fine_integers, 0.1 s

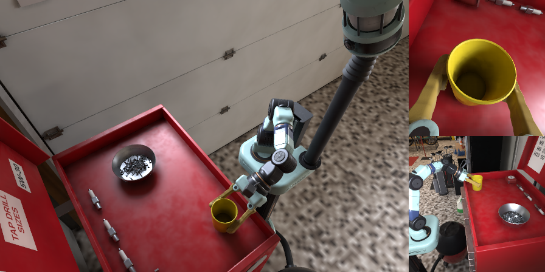R 434 181 1439, 84 -5 -54, -6 -100 0, 69. Camera 657 401 2181, -36 -51 -78, -81 59 0
43368,18097,143857,27288,-776,14939,6853

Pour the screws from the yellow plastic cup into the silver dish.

43387,18123,143756,27317,-784,14892,9964
